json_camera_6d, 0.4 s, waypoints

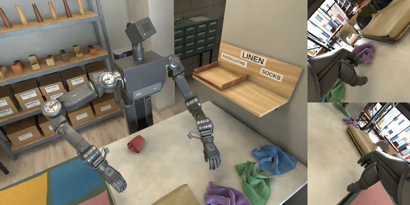R -172 396 899, 16 83 53, 84 16 -51, 65, tips 12 1 105, 18 78 105, 3 78 105, -11 78 102, -23 77 91. L 282 313 940, 10 87 48, -23 -45 86, 39, tips 13 -15 104, 18 -65 105, 4 -67 105, -11 -66 102, -23 -67 91. Base. Camera 907, -8 -81 -58
{"right": {"position": [-0.172, 0.396, 0.899], "rotation": [0.512, -0.532, 0.674, 0.844, 0.164, -0.511], "gripper": 0.065, "thumb": [0.012, 0.001, 0.105], "index": [0.018, 0.078, 0.105], "middle": [0.003, 0.078, 0.105], "ring": [-0.011, 0.078, 0.102], "little": [-0.023, 0.077, 0.091]}, "left": {"position": [0.282, 0.313, 0.940], "rotation": [-0.969, 0.196, -0.151, -0.226, -0.451, 0.863], "gripper": 0.039, "thumb": [0.013, -0.015, 0.104], "index": [0.018, -0.065, 0.105], "middle": [0.004, -0.067, 0.105], "ring": [-0.011, -0.066, 0.102], "little": [-0.023, -0.067, 0.091]}, "base": [0.000, 0.000, 0.000]}

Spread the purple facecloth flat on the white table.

{"right": {"position": [-0.172, 0.395, 0.899], "rotation": [0.512, -0.533, 0.674, 0.844, 0.164, -0.511], "gripper": 0.065, "thumb": [0.012, 0.001, 0.105], "index": [0.018, 0.078, 0.105], "middle": [0.003, 0.078, 0.105], "ring": [-0.011, 0.078, 0.102], "little": [-0.023, 0.080, 0.090]}, "left": {"position": [0.293, 0.363, 0.905], "rotation": [-0.932, 0.268, -0.245, -0.350, -0.479, 0.805], "gripper": 0.032, "thumb": [0.013, -0.016, 0.104], "index": [0.018, -0.062, 0.106], "middle": [0.004, -0.064, 0.105], "ring": [-0.011, -0.063, 0.102], "little": [-0.023, -0.064, 0.091]}, "base": [0.000, 0.000, 0.000]}
